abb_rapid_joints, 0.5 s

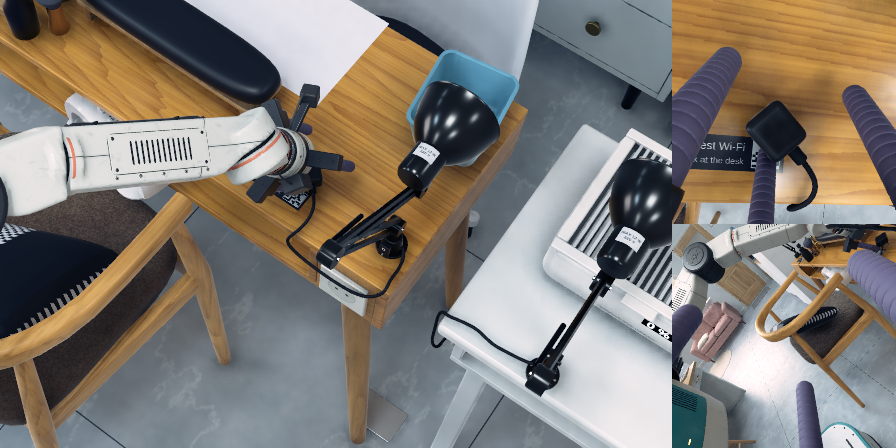R joints 145 120 49 131 127 64 -78, 445 -269 1076, 38 92 -7, 92 -38 2, 116. L joints 106 18 40 62 98 35 -125, 885 177 799, 55 -7 -83, 28 -92 27, 84. Torso joints 640. Camera 213 -255 2139, 40 23 -89, 58 -81 5
T_ROB_R: MoveAbsJ [144.7,119.9,49.1,131.2,127.1,64.4,-77.6], vmax, fine, tool0;
T_ROB_R: g_MoveTo 116.0;
T_ROB_L: MoveAbsJ [106.2,17.8,40.0,62.5,97.7,35.3,-124.5], vmax, fine, tool0;
T_ROB_L: g_MoveTo 84.0;
Set_torso [639.9];

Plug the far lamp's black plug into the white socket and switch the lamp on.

T_ROB_R: MoveAbsJ [144.7,119.9,49.0,131.1,127.2,64.4,-77.6], vmax, fine, tool0;
T_ROB_L: MoveAbsJ [105.1,17.5,40.3,61.3,97.8,34.8,-124.8], vmax, fine, tool0;
T_ROB_L: g_MoveTo 52.6;
